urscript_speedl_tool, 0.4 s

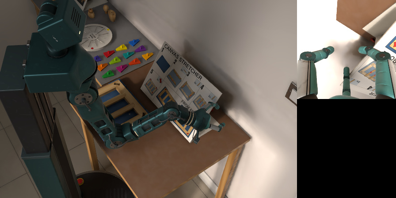R 304 1290 979, 72 50 49, -56 0 83, 74, tips 0 -46 153, 39 22 153, -40 23 152. Base. Camera 1457, 0 76 64, 100 0 0

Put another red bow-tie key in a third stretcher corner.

speedl(in_tool([0.000, 0.108, 0.001, 0.00, 0.00, 0.00]), a=5)
rq_move(125)
set_thumb([0.000, 0.000, 0.000])
set_index([0.000, 0.000, 0.000])
set_middle([0.000, 0.000, 0.000])
set_base([0.000, 0.000, 0.000])
